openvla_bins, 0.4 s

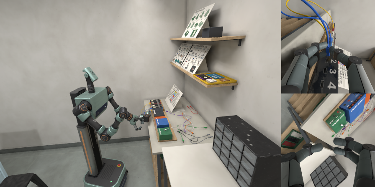R 14 287 1305, 67 56 49, 32 -81 49, 22, tips 0 -20 129, 12 19 131, -12 19 131. L 112 247 1943, 19 -21 96, 4 -97 -22, 3, tips 0 10 145, 12 -10 146, -12 -10 147. Base. Camera 1800, -8 -93 -35

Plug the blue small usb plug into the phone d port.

128 128 128 128 128 128 44 128 128 128 128 128 128 128 128 128 138 131 128 128 123 131 0 128 128 128 128 128 128 128 128 128 128 128 128
